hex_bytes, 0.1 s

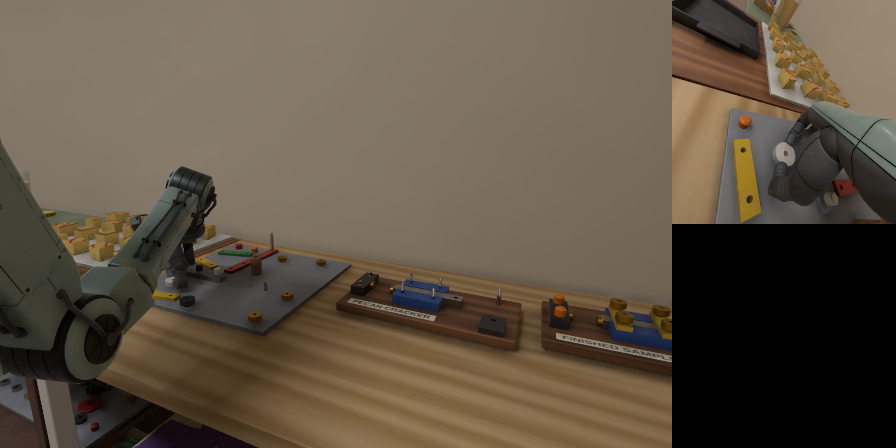R -355 350 840, 0 100 0, -55 0 84, 17, tips 22 31 129, 23 81 130, 8 53 78, -13 50 70. Base. Camera 362, 0 24 97, 100 0 0

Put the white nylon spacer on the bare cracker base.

7D17D576280380081CFAF800800800800800800800800800800800800800800800
